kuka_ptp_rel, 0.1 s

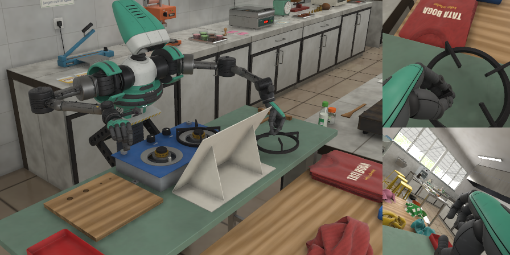R joints 106 100 -94 120 12 -46 81, 561 -502 218, 64 -30 -71, 64 -30 71, 18, tips 17 24 107, 17 70 108, 6 44 74, -10 40 66, -22 39 59. L joints 99 42 -87 70 78 -62 81, 701 211 77, 3 -54 -84, -75 -57 34, 0, tips 17 -49 122, 23 -55 126, 5 -42 119, -10 -43 56, -22 -42 51. Torso joints 188. Base. Camera 1595 -1370 872, -60 69 -40, 76 66 0

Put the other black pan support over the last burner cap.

R: GRIP(18.5)
L: PTP_REL {A1 0.01, A2 0.10, A3 0.02, A4 0.12, A5 -0.01, A6 -0.03, A7 0.02}
